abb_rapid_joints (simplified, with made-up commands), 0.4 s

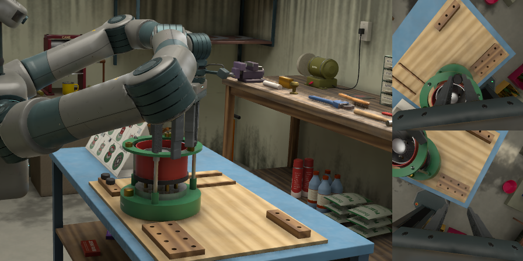R joints 126 58 -96 129 -60 98 -126, 415 -284 267, 0 0 -100, 30 -95 0, 60. L joints 115 4 -98 85 -65 87 -140, 565 -84 232, 0 0 -100, -61 -79 0, 28. Torso joints 626. Base. Camera -115 -1632 646, 40 89 -22, 92 -40 4
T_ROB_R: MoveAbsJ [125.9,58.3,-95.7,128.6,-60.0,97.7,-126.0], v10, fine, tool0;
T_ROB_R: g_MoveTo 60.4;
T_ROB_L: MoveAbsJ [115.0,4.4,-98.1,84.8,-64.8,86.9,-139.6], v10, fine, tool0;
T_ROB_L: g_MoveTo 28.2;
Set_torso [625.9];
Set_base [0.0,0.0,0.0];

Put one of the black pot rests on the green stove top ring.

T_ROB_L: MoveAbsJ [115.0,4.7,-98.0,85.5,-65.1,86.2,-139.3], v10, fine, tool0;
T_ROB_L: g_MoveTo 43.2;
Set_base [0.0,-0.1,0.0];
